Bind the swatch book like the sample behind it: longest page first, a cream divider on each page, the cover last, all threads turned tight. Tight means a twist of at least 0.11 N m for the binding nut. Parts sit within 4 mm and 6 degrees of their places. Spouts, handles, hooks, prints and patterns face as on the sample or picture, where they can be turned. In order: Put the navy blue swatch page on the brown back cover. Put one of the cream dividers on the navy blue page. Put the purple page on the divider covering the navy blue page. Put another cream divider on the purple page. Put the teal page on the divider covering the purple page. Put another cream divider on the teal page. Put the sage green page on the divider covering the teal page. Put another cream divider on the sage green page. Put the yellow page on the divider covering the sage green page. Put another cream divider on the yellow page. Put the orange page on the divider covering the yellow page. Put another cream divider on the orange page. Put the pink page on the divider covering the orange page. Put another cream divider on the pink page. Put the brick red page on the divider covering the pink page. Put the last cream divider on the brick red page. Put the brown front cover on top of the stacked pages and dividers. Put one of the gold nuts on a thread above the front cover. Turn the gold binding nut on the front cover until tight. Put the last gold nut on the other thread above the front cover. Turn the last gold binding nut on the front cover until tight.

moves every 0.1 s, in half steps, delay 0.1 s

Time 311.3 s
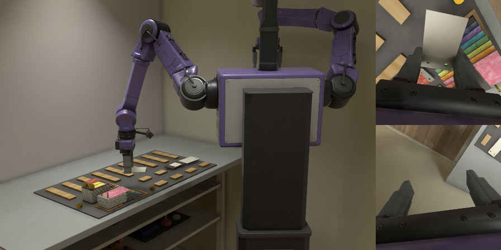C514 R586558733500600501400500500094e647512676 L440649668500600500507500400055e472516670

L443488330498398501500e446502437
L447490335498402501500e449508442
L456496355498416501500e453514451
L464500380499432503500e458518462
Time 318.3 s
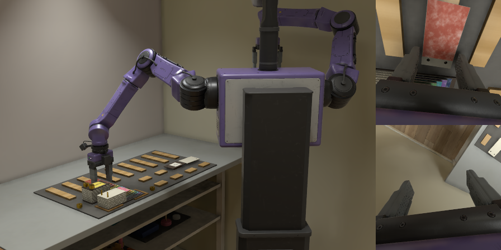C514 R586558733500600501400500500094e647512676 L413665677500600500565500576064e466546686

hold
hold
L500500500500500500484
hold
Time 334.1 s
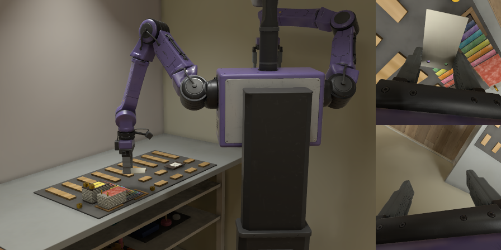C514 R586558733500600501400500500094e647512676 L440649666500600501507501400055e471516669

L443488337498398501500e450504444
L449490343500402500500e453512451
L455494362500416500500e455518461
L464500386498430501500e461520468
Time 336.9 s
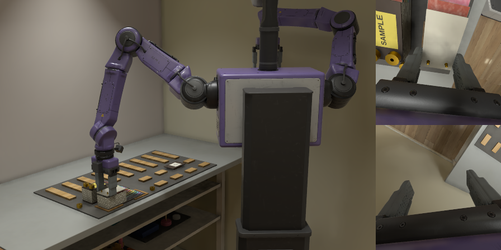C514 R586558733500600501400500500094e647512676 L427656628500600500578500438055e451523650

hold
hold
hold
L502500499500500500510
L502500499500500500509
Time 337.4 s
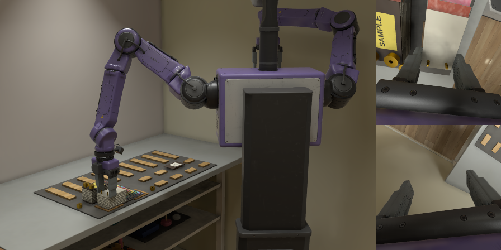C514 R586558733500600501400500500094e647512676 L427657628500600500578500438055e450524650

hold
hold
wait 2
L500488500
L501474502
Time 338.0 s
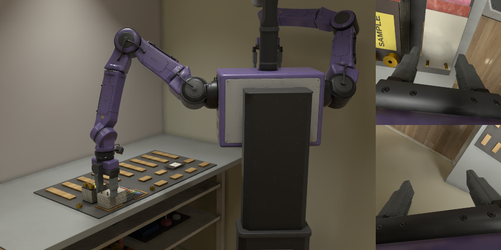C514 R586558733500600501400500500094e647512676 L427657628500600500578500438064e450524650

L500456504
L504444514
L511452537
L517466565
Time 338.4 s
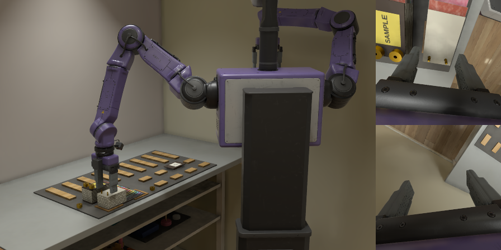C514 R586558733500600501400500500094e647512676 L427651628500600500578500438064e454520652

L528484602
L536494633
L546500655500498500500e576496586
L552504668e585504593
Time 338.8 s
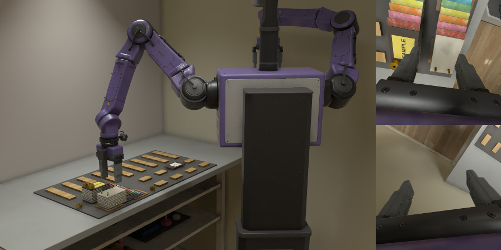C514 R586558733500600501400500500094e647512676 L430647641500600500578500438064e463517661

L561508672e590512593
L567514672e593520587
L576522668e593526580
L582528665e596534574
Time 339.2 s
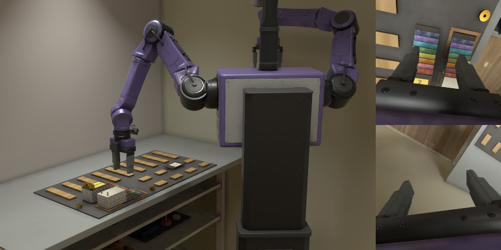C514 R586558733500600501400500500094e647512676 L439648667499600499579500438064e476518676

L589530662e600538568
L596532658e603544560
L603532655e604546553
L611532651e607550545
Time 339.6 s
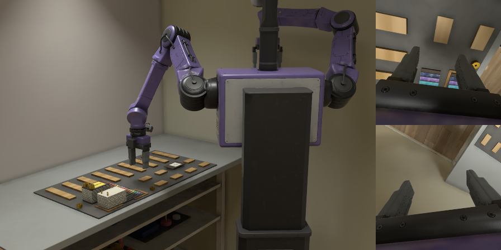C514 R586558733500600501400500500094e647512676 L452652693499600499579500439064e492524687

L612532646502498499500e604554538
L614532639e598556529
L603530622e583554521
L587526601e564548514
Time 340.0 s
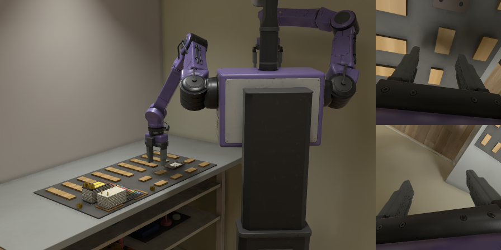C514 R586558733500600501400500500094e647512676 L466657713499600499579500439064e509532694

L562520571e542536509
L539514546e525524506
L520506524e512512503
Le505506502
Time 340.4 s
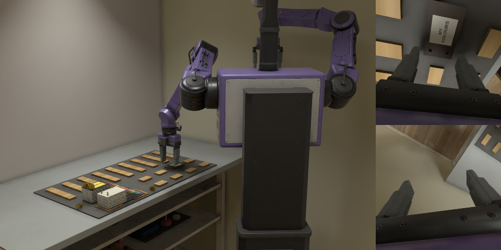C514 R586558733500600501400500500094e647512676 L480661728499600499579500439064e518539696

L502500504502500499500
hold
hold
hold
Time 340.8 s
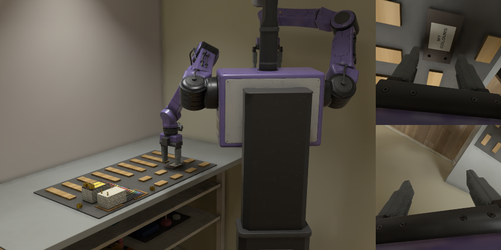C514 R586558733500600501400500500094e647512676 L481662730500600500579500439064e519540696

L500506500
L501512502
L501522502
L501526502
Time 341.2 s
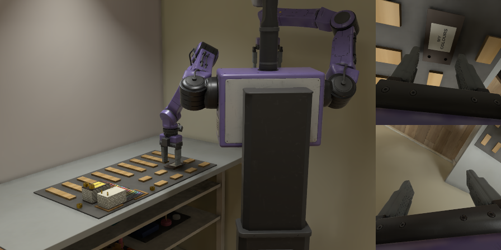C514 R586558733500600501400500500094e647512676 L481663730500600500579500439064e518540696

L500524500
L500518500
hold
hold
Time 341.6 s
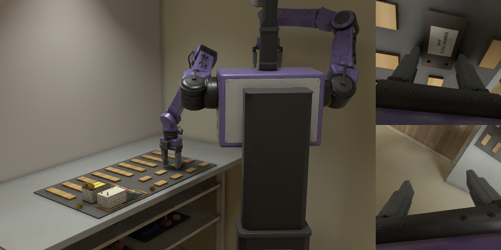C514 R586558733500600501400500500094e647512676 L481666730500600500579500439064e517543697

hold
L500500500500500500484
hold
hold
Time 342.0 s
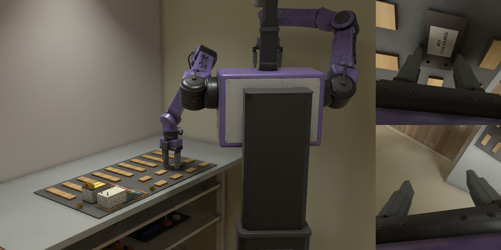C514 R586558733500600501400500500094e647512676 L481667730500600500579500439055e517543698

hold
L500500500500500500492
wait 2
L500488500
L499476498
L494460492
L484452479
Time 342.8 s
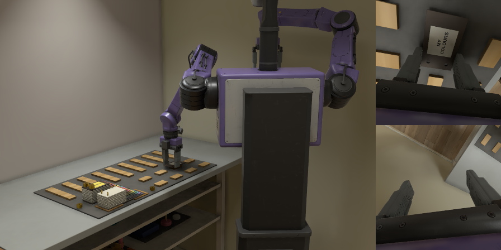C514 R586558733500600501400500500094e647512676 L481665730500600500579500439055e517542697

L466454456
L446464432e468456484
L422474404e444454484
L405478381e421454482
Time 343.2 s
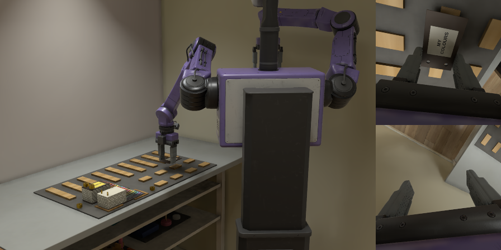C514 R587558733500600501400500500094e647512676 L476658723500600500579500439055e516535695

L397480365e402450475
L396480354e389452466
L400480348e385456457
L405482344e385460448
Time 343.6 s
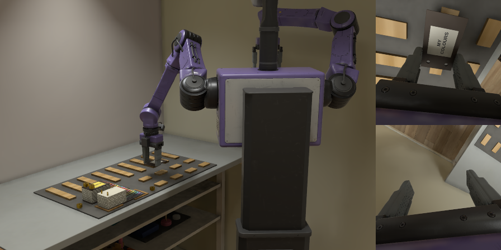C514 R586558733500600501400500500094e647512676 L460655703500600501579500439055e502528691

L410482341498502501500e385464439
L416482339e390468430
L421482336e395472421
L426482332e403476415
